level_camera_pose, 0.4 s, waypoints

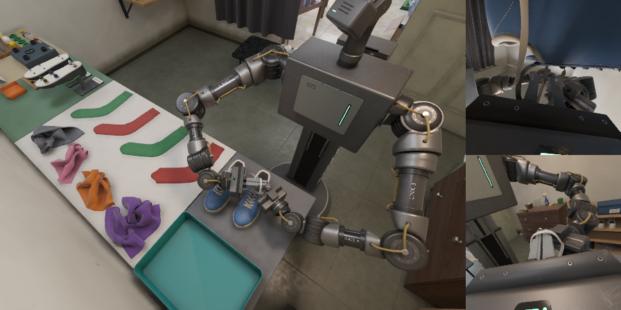R 81 737 369, 99 0 -11, -11 0 -99, 1. L 58 789 404, -60 0 80, -80 0 -60, 18. Base. Camera 920, -4 83 56, 100 4 0
R520684342599500489489500401001 L514697351440500580420500440018 B500500500

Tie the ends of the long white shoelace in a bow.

R520684342599500489489500401000 L514697351439500579421500439009
